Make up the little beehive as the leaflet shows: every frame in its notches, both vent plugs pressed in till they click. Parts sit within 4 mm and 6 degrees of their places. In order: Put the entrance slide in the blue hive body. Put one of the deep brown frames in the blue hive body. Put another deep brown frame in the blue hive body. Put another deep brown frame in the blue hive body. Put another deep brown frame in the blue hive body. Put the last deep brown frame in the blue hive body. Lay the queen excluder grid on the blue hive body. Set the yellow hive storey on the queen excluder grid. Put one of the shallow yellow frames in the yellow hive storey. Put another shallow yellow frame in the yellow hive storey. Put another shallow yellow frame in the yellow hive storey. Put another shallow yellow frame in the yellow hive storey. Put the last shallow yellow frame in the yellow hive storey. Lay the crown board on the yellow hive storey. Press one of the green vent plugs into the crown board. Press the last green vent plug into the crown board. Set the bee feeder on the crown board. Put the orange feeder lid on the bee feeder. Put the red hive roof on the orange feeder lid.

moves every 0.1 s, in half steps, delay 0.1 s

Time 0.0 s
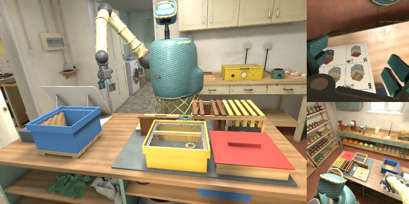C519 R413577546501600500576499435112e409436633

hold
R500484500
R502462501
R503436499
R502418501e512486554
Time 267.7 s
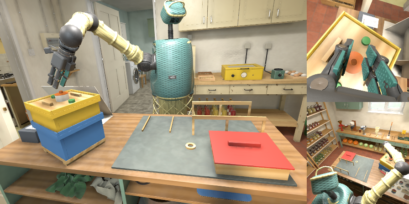C519 R388535442444581516529501596030e402462549

R500490500
R500496500
hold
hold
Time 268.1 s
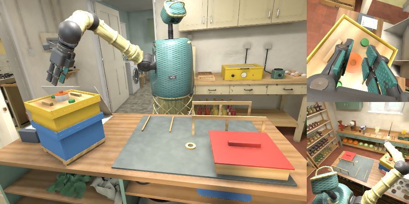C519 R388533442444581516529501596030e402461550

R501498503 B504500501
B516500501
B529500500
B535500498
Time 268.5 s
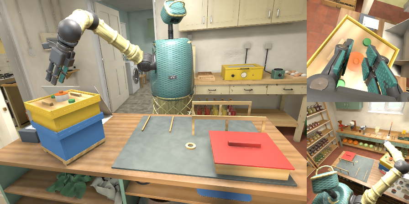C519 R388532436444581516528501596030e402461543

B530500498
B518500498
hold
hold
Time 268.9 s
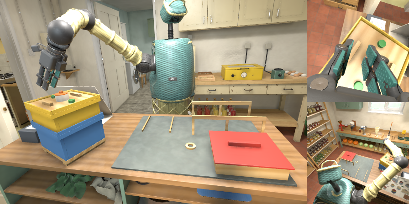C519 R386533428444581517529500596030e401461535

hold
hold
hold
hold
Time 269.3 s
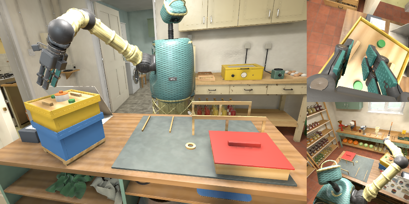C519 R386533427444581517529500596030e401461535

hold
hold
hold
R526504497499500497504
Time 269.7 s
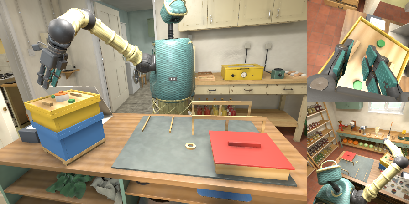C519 R387533427444581516529501596030e401461535

R554510493498500495500
R584516487498498495500e521498479
R601522484499498493500e524500474
R605526484498498490500e528500469
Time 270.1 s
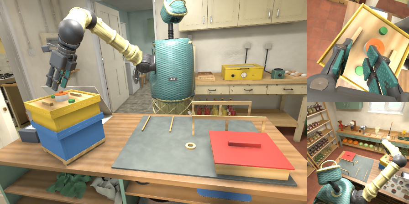C519 R403536425447584515528501596034e405461531

R608526483498500490500e531500468
R610524484498500490500e533502467
R612524483496498489500e536502466
R611524482496498489500e536502466
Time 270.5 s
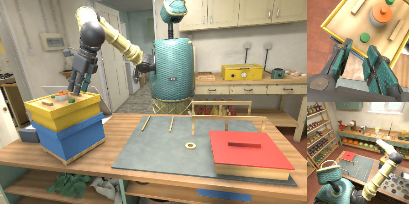C519 R426542422453587513527500596034e413461524

R610524484496498489500e537504464
R610526484499498488500e538506463
R610526484499500488500e540508462
R611524482496500489500e542508463
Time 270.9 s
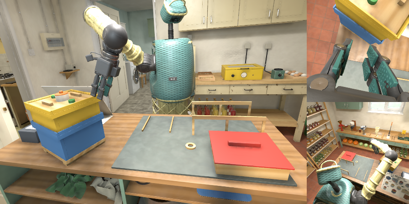C519 R450547418459591511526500596034e421461515

R610526484496498489500e543510465
R610524484497498488500e546512464
R608524483497498488500e546512464
R608524483496500489500e547514463
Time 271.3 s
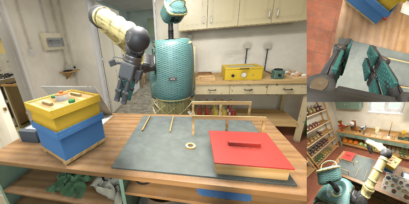C519 R473552415466594509525500597034e432464508

R610526484498500490500e551516462
R612526485498498490500e553518463
R610526484496498489500e552520465
R610524484496498489500e553520468
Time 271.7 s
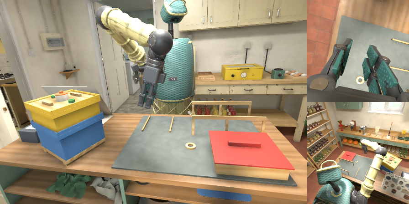C519 R497558412473596508525499597034e443467500

R610524484496498489500e556522467
R612524485497498488500e558522468
R610526484496500489500e559526469
R608526483496500489500e561528469
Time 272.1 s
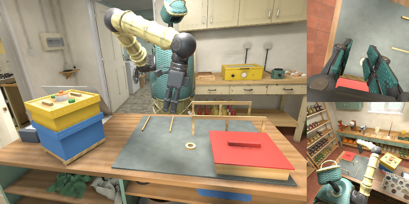C519 R520563408480598506524499597034e456472493

R610526484496498489500e561530469
R610524484496498489500e564530473
R610524484496498489500e566532474
R610526484496498489500e567536476
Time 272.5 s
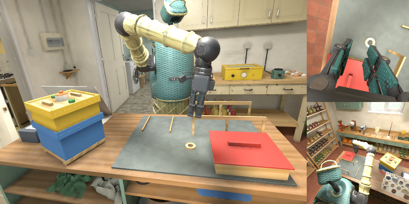C519 R544569405487599504523499597034e471479487

R610526484496498489500e568538477
R608528483496498489500e569540480
R608530483496498489500e573542482
R605536484496500489500e572548484
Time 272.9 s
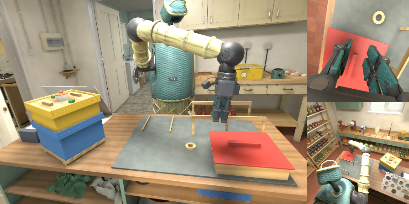C519 R567575402494600502522499598034e487488482

R598542485496500489500e570550484
R579546487497498492500e559548488
R559546488496498494500e545542490
R532542493e523532493
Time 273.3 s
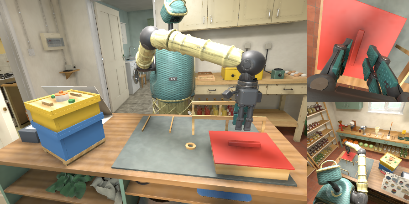C519 R585584399500600501521499598034e500498479

R513532495
R504516497
hold
R499500502
